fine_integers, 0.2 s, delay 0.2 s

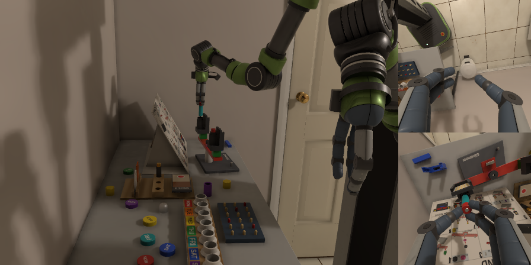R 188 -760 263, 4 2 -100, 46 89 4, 5, tips 0 -11 145, 12 15 146, -12 8 146. L 438 316 366, 0 0 -100, 57 82 0, 36, tips 0 27 146, 12 -26 147, -12 -26 147. Base. Camera 862 673 578, -41 -87 -28, -91 42 2
18800,-76047,26272,7388,30232,484,537,0,-1086,14467,1151,1538,14634,-1152,783,14620,43835,31640,36606,-9357,-29970,43,3621,0,2721,14552,1151,-2597,14677,-1152,-2623,14681,0,0,0

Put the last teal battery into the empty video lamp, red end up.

18757,-75893,25306,7332,30040,257,0,0,-222,14123,1151,-3,13935,-1152,740,14574,43819,31657,36608,-9358,-29977,68,3595,0,2664,14546,1152,-2584,14668,-1151,-2622,14675,1,8,1
